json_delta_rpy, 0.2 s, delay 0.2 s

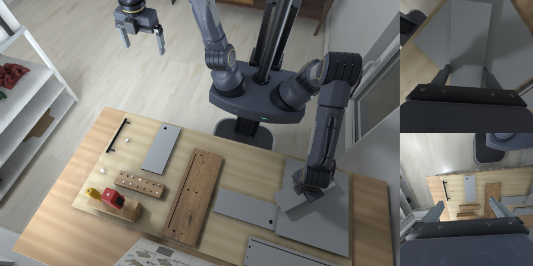R 335 -391 494, 0 0 -100, 0 100 0, 110. L 490 254 88, -14 15 -98, 74 67 0, 76. Base. Camera 860 -32 988, -48 -17 -86, -30 95 -2

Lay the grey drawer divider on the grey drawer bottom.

{"right": {"position": {"x": 0.1, "y": 0.4, "z": 0.1}}, "left": {"position": {"x": 7.0, "y": 12.9, "z": -12.4}, "rotation": {"roll": -0.3, "pitch": 0.0, "yaw": 3.6}, "grip": 0.60}}
